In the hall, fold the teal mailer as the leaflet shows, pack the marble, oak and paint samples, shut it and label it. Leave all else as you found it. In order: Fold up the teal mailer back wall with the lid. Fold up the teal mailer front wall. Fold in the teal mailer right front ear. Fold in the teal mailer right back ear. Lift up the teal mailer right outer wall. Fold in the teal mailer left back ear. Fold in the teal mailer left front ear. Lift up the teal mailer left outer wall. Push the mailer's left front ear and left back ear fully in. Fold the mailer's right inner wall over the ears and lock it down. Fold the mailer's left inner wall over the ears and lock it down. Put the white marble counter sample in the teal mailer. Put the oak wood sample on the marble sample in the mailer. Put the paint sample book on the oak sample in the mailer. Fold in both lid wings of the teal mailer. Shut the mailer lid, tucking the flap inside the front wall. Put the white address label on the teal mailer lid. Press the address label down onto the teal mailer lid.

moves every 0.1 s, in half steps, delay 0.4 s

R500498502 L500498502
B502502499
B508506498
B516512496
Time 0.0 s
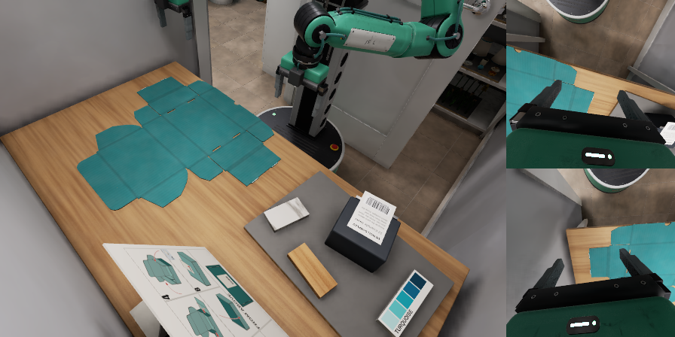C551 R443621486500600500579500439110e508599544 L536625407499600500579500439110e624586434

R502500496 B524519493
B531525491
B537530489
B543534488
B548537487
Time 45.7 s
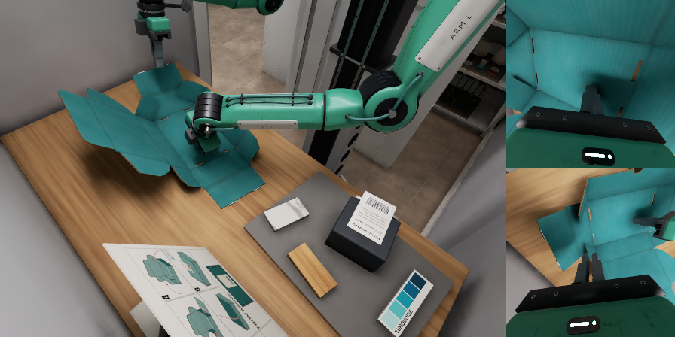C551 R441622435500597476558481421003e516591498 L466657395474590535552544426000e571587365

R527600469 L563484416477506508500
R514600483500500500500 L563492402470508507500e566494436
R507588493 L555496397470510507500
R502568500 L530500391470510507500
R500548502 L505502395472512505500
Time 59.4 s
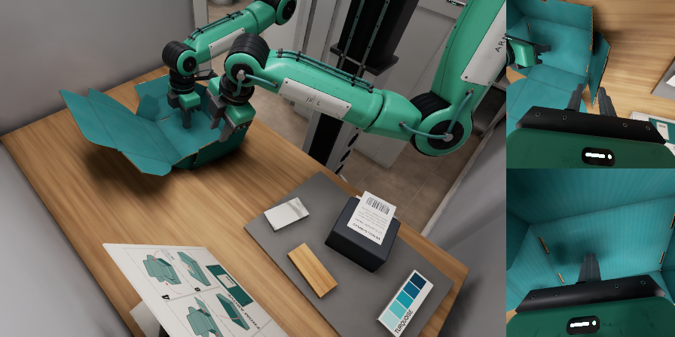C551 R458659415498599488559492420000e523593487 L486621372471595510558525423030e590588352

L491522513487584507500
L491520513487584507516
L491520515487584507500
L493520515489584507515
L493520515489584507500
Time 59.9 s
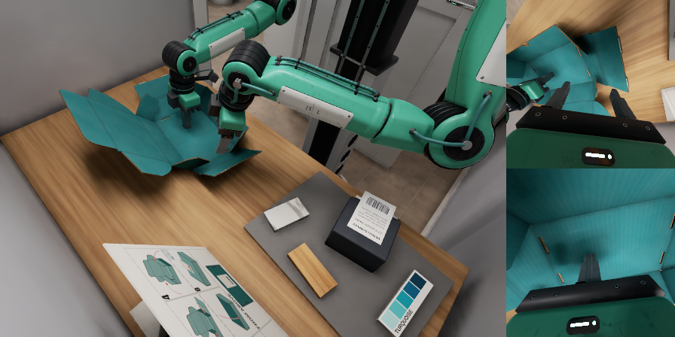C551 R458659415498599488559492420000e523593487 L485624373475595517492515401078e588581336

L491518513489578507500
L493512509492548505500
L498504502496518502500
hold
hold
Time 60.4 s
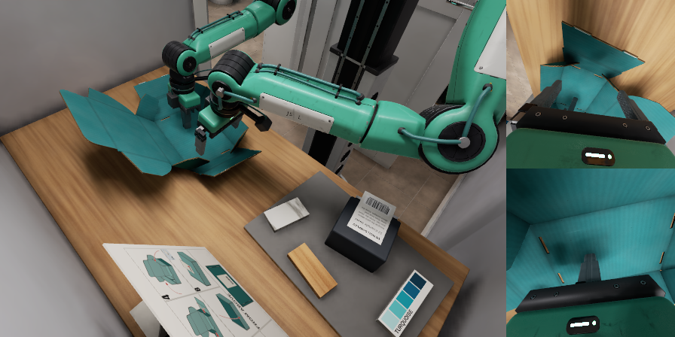C551 R458659415498599488560492420000e523593487 L484629376484596521425502434110e578574328

hold
hold
L493516495505502493500
L489530489509504487500
L489534491509502489500
L496528496505502493500
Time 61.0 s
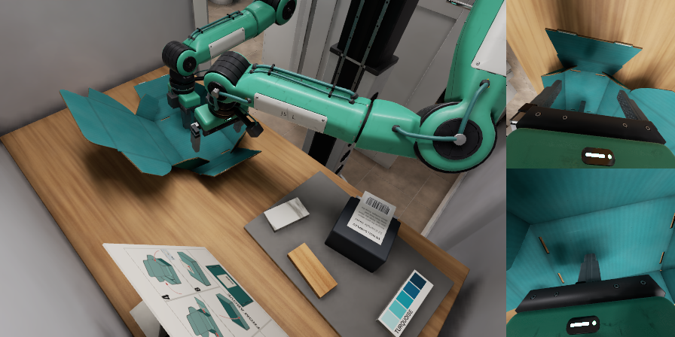C551 R458659415498599488559492420000e523593487 L483630376484597521420500440110e577573328

L507518509502506496500
L516510519500508498500
L520512524500510500500
L520514522500510500500
L512514519498506502500
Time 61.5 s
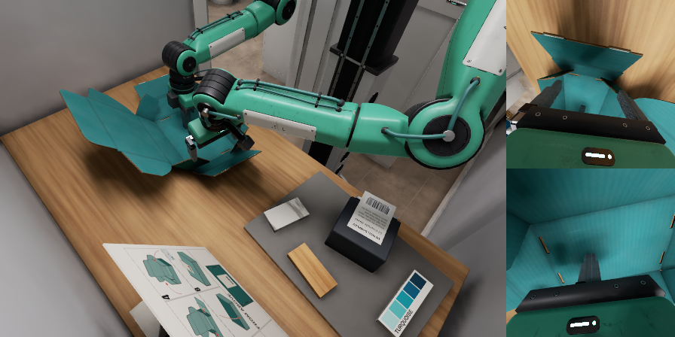C551 R458659415498599488559492420000e523593487 L482636375492596527419509442109e574573329

L505514514498500504500
L497512510498494504500
L491510509498490500493
L485508511500488498500
L481508514502490496485
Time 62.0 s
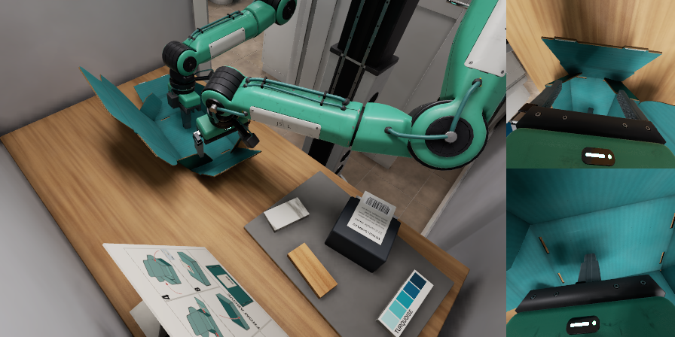C551 R458659415498599488560492420000e523593487 L486637379491596525415506447109e576574330

L482510518
L484514518502500498481
L487514513
L491516509500500498500
L494522505
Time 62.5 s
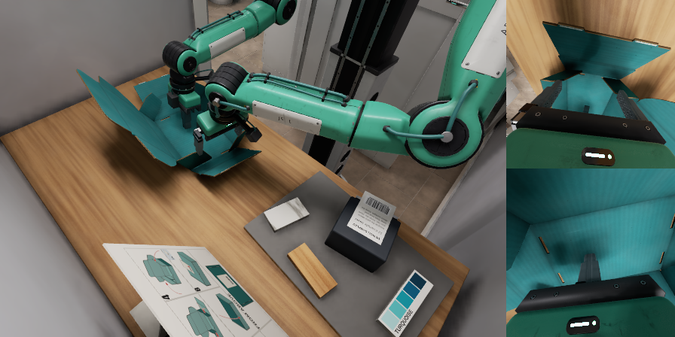C551 R458659415498599488560492420000e523593487 L484637381486596523420503440108e576575332

L496526502
L500524498502500496500
L501524494
hold
hold
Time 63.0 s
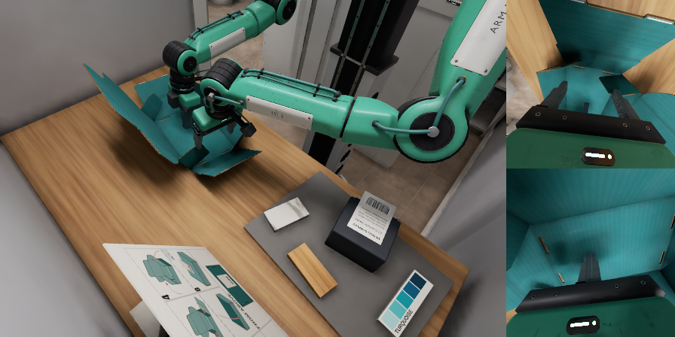C551 R458659415498599488560492420000e523593487 L481638385485596522420501440087e573576335

L501506488501498492517
L502488482499498494523
L507464465
L512448455498500500500
L511462465
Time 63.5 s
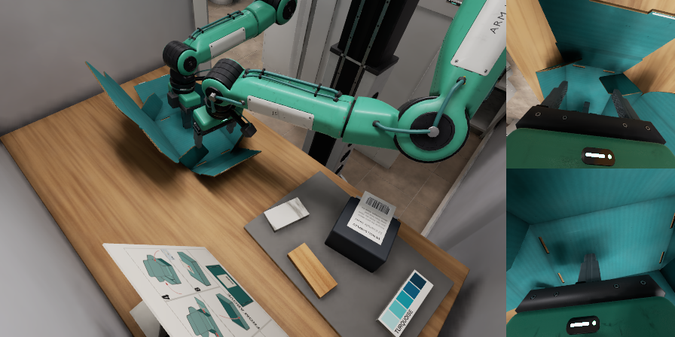C551 R458659415498599488560492420000e523593487 L481638385484596522420500440088e574576334

L505486488
hold
hold
hold
L500500500
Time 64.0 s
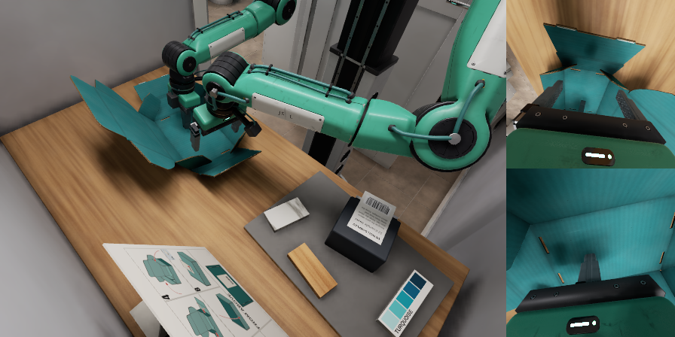C551 R458659415498599488559492420000e523593487 L483630377484596521420500440110e577573328

hold
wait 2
L502516498505502493500
L506530495511504487500
L504534498509504487500
L502530500505504491500
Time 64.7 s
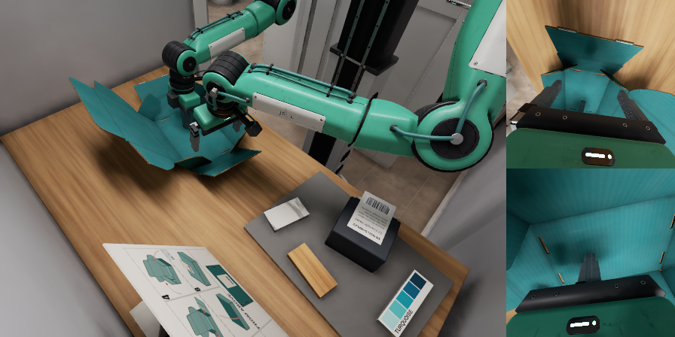C551 R458659415498599488559492420000e523593487 L483630377484597521420500440110e577573328

L507520507502504496500
L513510515502506498500
L516512519500508500500
L512514517498508504500
L507516511495504507500
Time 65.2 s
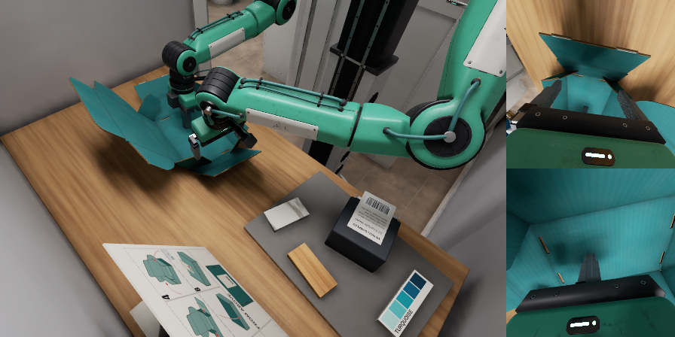C551 R458659415498599488559492420000e523593487 L484637376493596527419510443110e575574330

L503516506493502509500
hold
L500508502500502500500
hold
hold
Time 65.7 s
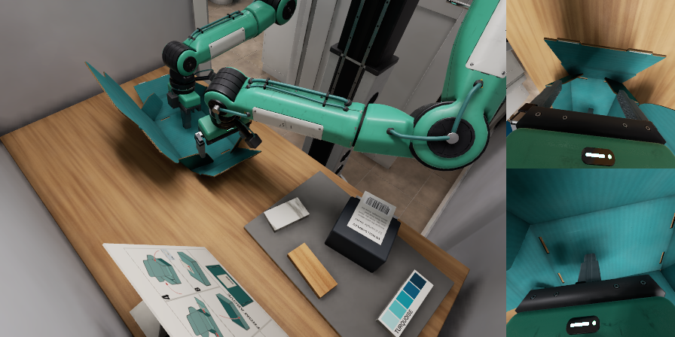C551 R458659415498599488559492420000e523593487 L487638379489596524416504445109e578575330

L498508504500500500500
L495508507500498500500
L491508509500494500500
L485508511500490500492
L483510516498490500500
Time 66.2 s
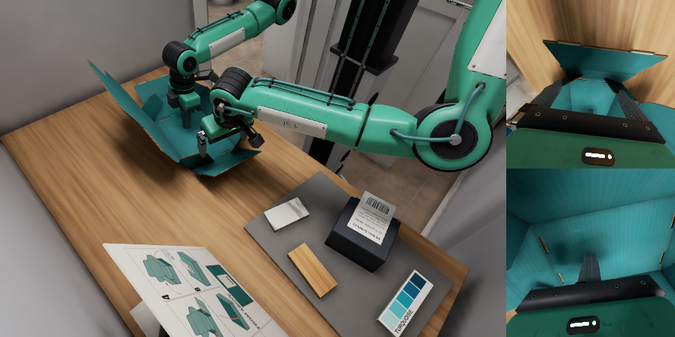C551 R458659415498599488559492420000e523593487 L487639379487597523416501446110e579575330

L482510518498492502493
L482512520
L484514520498498502496
L487518515496498502500
L491520513
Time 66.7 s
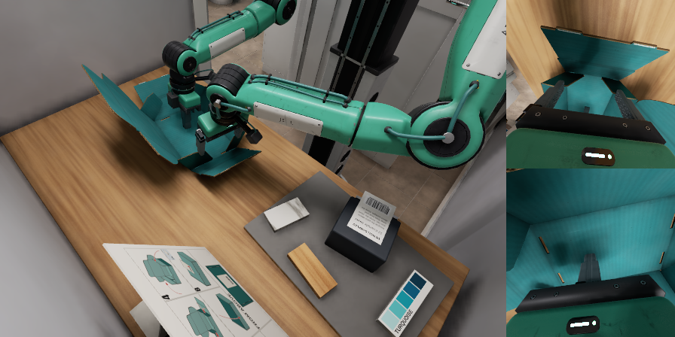C551 R458659415498599488560492420000e523593487 L484638381485597522419501441092e576576332

L495524509
L500528504
hold
hold
R502500502 L506528499498500498500
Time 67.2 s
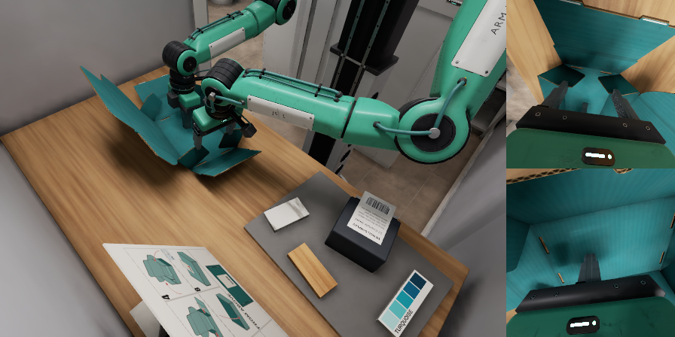C551 R458659415498599488560492420000e523593487 L480638384483596521420499440086e574576335

R500476504
R497442506
R493418513
R488404519
R480400526500498500500
R469412539498498500500
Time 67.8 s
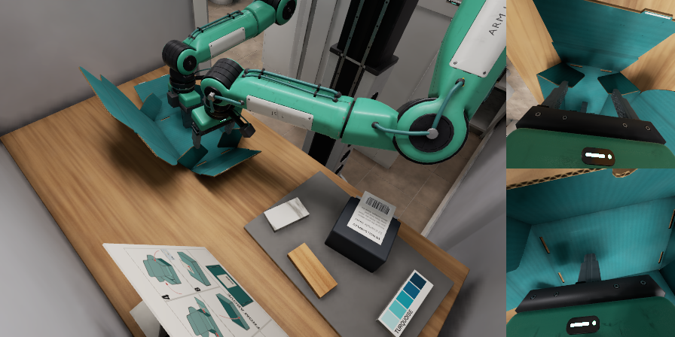C551 R458656415498599488559491420000e524593488 L479638384482596521420498440086e574577335

R457434556496500500500e480496528
R443458575494500503500e480492540
R432478587492500503500e476488550
R428490591492500505500e475486554
R428498589494500505500e474486551
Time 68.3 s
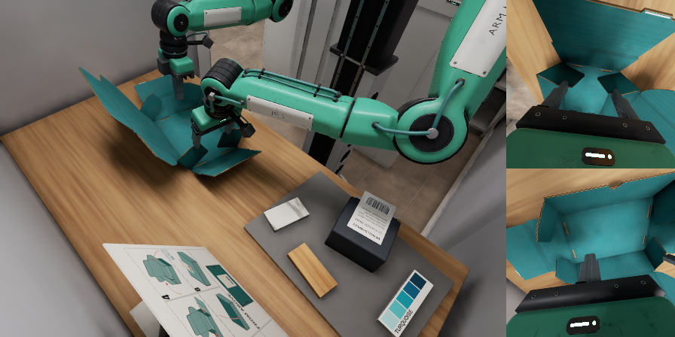C551 R453634421498599487560491421000e521592492 L479638384482596521420498440086e574577335

R429514585498500504500
R433532580501500506500
R437548576505502508500
R442558569507502507500
R455568552507502505500
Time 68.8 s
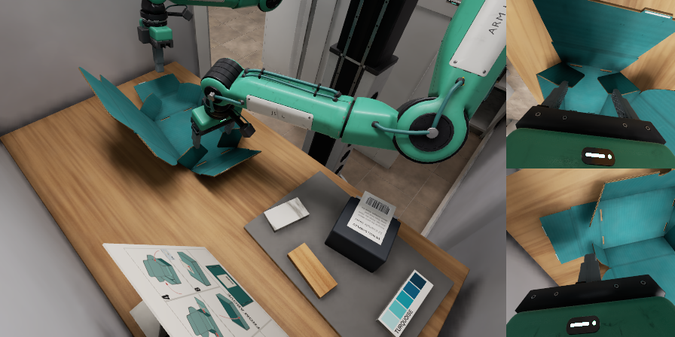C551 R436628443495598481560488421000e514589504 L479638385482596521420498440086e574576335

R469574535
R487578515504500502500
R500574500502500502500
R514538483496500498500
R523494470489500493500e513508485
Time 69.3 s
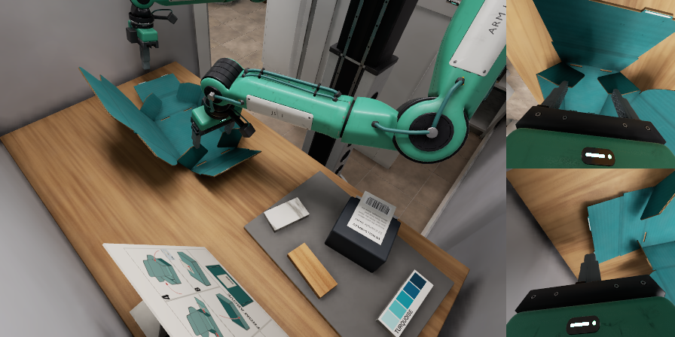C551 R420641462490598484560493420000e508586511 L479638385482596521420498440086e574576335

R523464470489500493500
R520454474491500493500
R518452476493500495500
R522454474
R523456470
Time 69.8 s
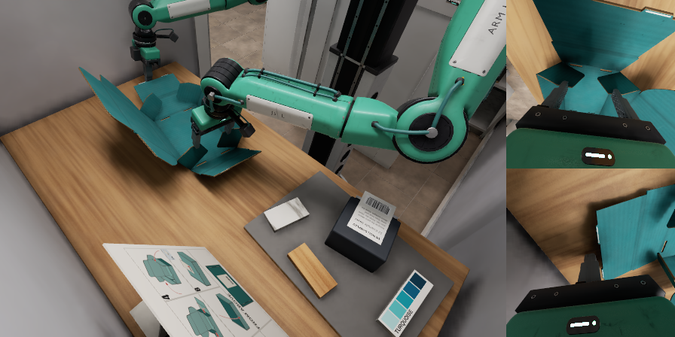C551 R421653460493598480560488421000e509588508 L479638385482596521420498440086e574577335

R527458465502500500500
R531460461
R531464461502498500500
R531468461
R530472459500500500500
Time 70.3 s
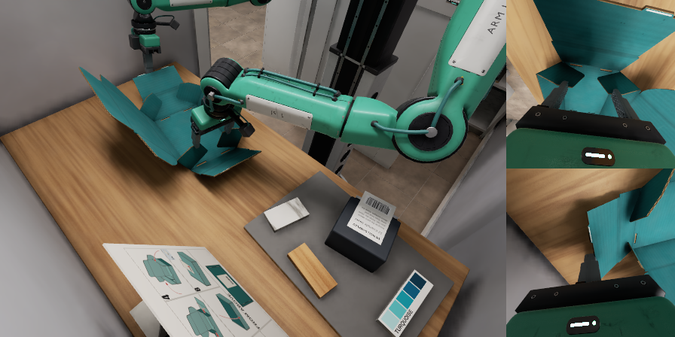C551 R425640454495597478559485421000e511588508 L479638385482596521420498440086e574577335

R532476457 L508530495
R532482459500500500520 L508532495496500498490
R522492472 L508534495
L508532495498498496489
L508536495
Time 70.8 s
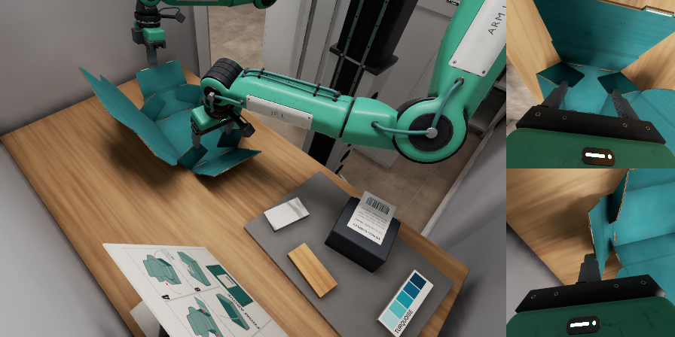C551 R432631445494598479559486421000e513589505 L479638385482596521420498440086e574577335

L506534495498500496490
R500498500 L507538493497500494500
L507536491499498494491
L507540491
L505534491498498496492
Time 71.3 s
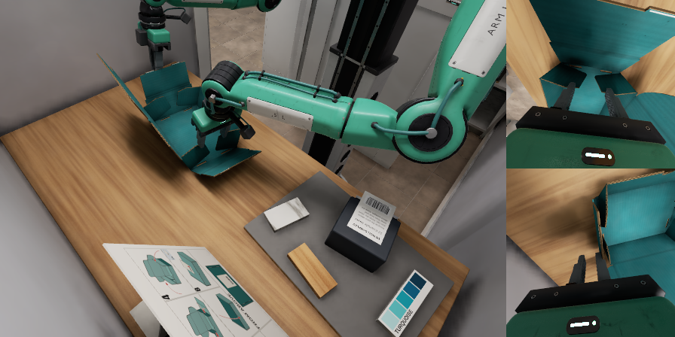C551 R436629439494598479559486421020e514590503 L479639385481596521420497440059e574577335

L507538491
L505530493498500496500
L505530493498500496497
hold
L505528493498498498500
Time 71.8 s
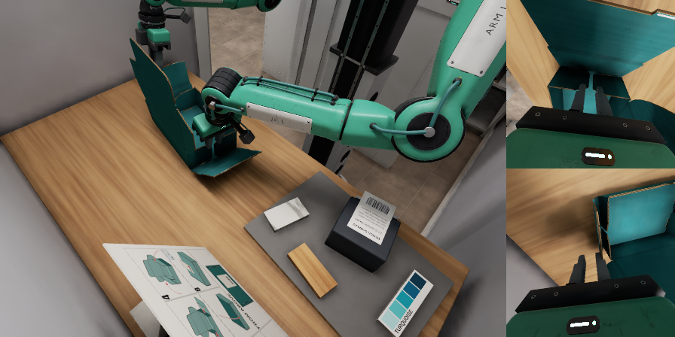C551 R436629440494598479559486421020e514590503 L480643384483596522420499440018e574577336

hold
hold
hold
hold
R502500498
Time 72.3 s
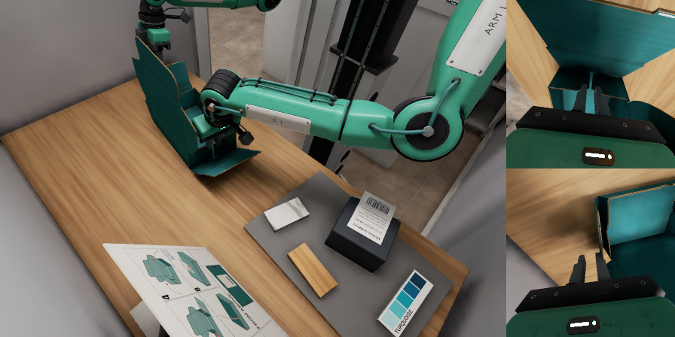C551 R436629440494598479559486421020e514590503 L480644384483596522420500440015e574577336

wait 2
R500500498
hold
R504500496498500500500
R516504480491500495500
R529508465483500487515e520506476
R532514459478500484500
R529522463476500482530
R523530470476500482500
R518534476478500484512
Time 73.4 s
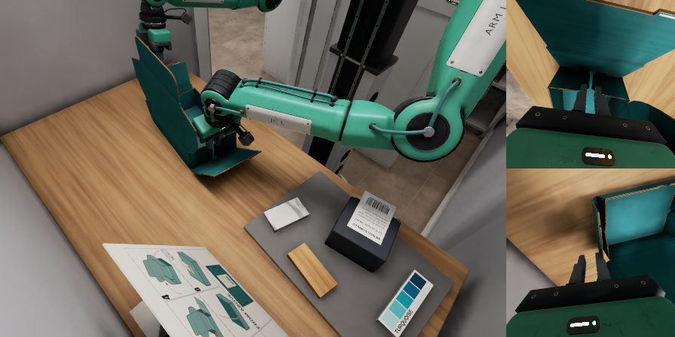C551 R437629438496597476559483421020e515590502 L479644384483596523420500440015e574577336

R516536478
R516536478498500498503
R514530479507500505500 L506528495
R512526481513500509496
R511520485517500511500 L506526495
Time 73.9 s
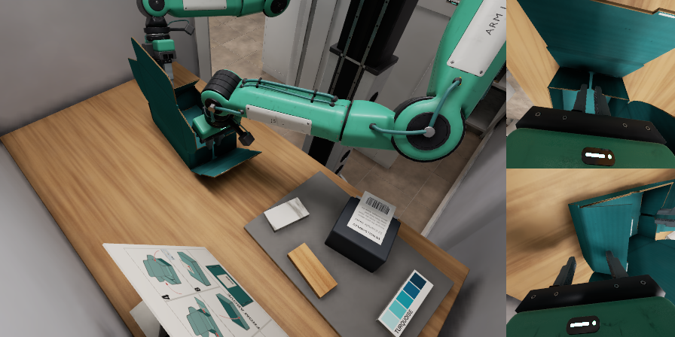C551 R444636429511589456554457427062e520591496 L480644384483596522420500440015e574577336

R509518489517500511500 L506524495498500496503
R505518493515500511500 L506520495
R502520498515500511497 L506518495498498496506
R500520502515500513500 L506516495
R498520504515500513495 L504514496498498498507
